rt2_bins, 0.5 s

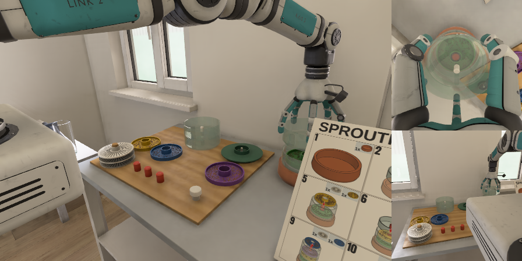R 786 -181 164, 0 0 -100, 0 100 0, 147, tips 0 -82 148, 77 -26 148, 48 66 148, -48 66 147, -77 -25 148. Base. Camera 81 -386 434, 67 64 -36, 67 -74 -6

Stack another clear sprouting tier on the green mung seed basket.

0 129 125 108 128 128 128 42 128 128 128 128 128 128 128 128 128 128 128 128 128 128 128 128 128 128
